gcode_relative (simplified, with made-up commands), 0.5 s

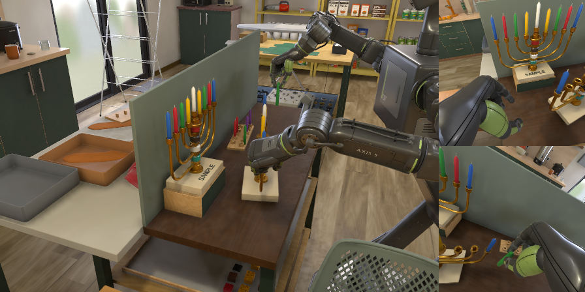R 440 -146 1137, 10 15 -98, 89 -45 2, 0, tips 15 37 124, 16 59 125, 7 45 63, -10 42 56, -22 42 51. L 505 328 1071, -9 -50 -86, -99 17 0, 20, tips 15 -23 124, 15 -71 126, 7 -43 74, -10 -40 66, -22 -39 60. Base. Camera 570 1166 1542, 6 -89 -45, -100 -6 0

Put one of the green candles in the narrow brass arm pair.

T1 G91 G1 X41.2 Y91.9 Z-5.7 A-0.2 B-0.4 C9.5 S0.0
T2 G91 G1 X0.0 Y0.6 Z-0.2 A0.0 B0.0 C0.0 S19.3
